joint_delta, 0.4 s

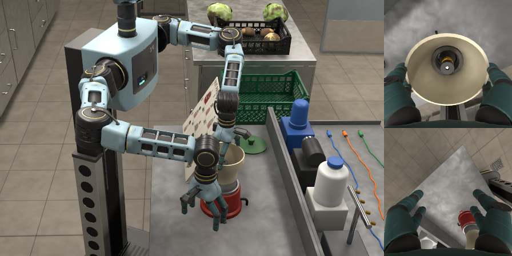R joints 103 69 -109 85 -85 84 31, 496 -428 318, 0 0 -100, -96 27 0, 90, tips 18 -53 131, 19 53 131, -19 53 131, -19 -53 131. L joints 90 9 -106 88 -89 73 -20, 435 -31 238, 0 0 -100, -15 -99 0, 112, tips 19 74 125, 19 -77 124, -19 -78 123, -19 75 125. Torso joints 842. Base. Camera 813 -1420 1292, -29 79 -55, 93 36 2

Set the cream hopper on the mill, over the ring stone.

R500500500499500500500499t500500500i500500500m500500500r500499500 L499498499497499500500500t500504498i500497498m500496498r500504497 B500500500
